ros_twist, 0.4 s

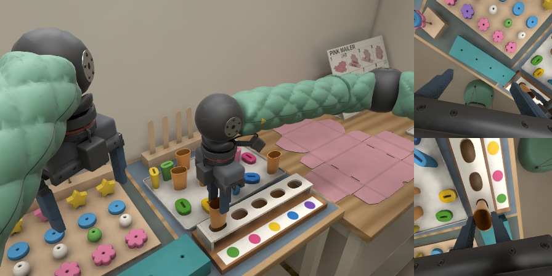R 760 -98 128, 0 0 -100, -91 41 0, 31. L 858 125 273, 0 0 -100, 0 -100 0, 110. Camera 519 324 601, 45 -71 -54, -85 -53 -1

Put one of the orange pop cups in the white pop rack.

right_twist: {linear: {x: 0.002, y: 0.001, z: -0.082}, angular: {x: 0.00, y: 0.00, z: -0.01}}
right_gripper: {position: 0.026}
left_twist: {linear: {x: 0.000, y: 0.000, z: 0.000}, angular: {x: 0.00, y: 0.00, z: 0.00}}
left_gripper: {position: 0.110}
